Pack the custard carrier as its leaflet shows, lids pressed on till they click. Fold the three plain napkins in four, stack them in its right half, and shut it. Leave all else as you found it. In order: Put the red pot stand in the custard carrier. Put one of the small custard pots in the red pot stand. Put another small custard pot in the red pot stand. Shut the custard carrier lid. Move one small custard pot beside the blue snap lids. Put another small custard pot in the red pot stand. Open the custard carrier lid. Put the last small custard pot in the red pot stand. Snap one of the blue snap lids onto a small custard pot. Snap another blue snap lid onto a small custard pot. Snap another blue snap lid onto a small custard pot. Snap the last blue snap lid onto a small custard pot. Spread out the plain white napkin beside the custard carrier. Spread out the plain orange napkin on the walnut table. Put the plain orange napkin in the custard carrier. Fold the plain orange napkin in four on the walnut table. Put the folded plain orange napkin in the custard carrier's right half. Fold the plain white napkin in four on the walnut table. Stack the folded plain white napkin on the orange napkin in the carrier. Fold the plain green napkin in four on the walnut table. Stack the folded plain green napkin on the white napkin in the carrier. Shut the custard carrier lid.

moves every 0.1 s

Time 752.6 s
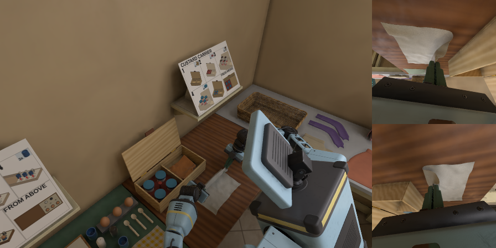C540 R559763470460589478574517435002e652735508 L526764432535573559426483565002e492714325

R513508488503500504500 L513509488503500504500
R512508489503500504500 L512509489503500504500
R511510489503499503500 L511510489503500503500
R510510490503500503500 L511510490503500503500
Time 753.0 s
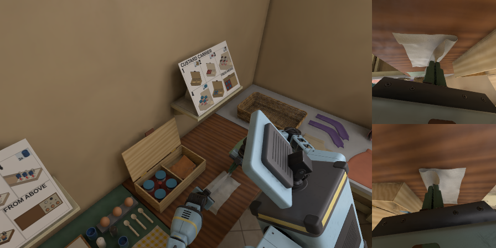C540 R565768465455588483573525436002e658737507 L532768427530571563427475564002e493716320

R510510490503500503500 L510510490503500503500
R511510491503500503500 L510510490503500503500
R510510491502500503500 L510511491502500503500
R509510491502500503500 L509511492502500503500
